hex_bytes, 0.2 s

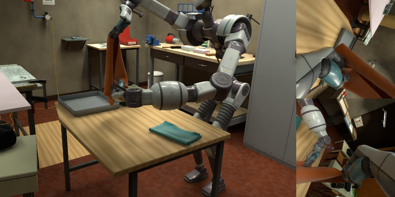R -177 147 1542, -60 79 -15, 25 0 -97, 0, tips 18 52 153, 31 61 155, 5 64 156. L -150 401 1523, -7 -44 89, 53 -78 -34, 0, tips 23 -54 149, 30 -72 153, 6 -68 150. Base. Camera 1372, 1 31 95, 100 -3 0

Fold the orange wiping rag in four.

800800800800800800FFF8008008008008008008008008007FE7E67F7800800800FFF7FD7F27FE8008107FB80080F802800800800
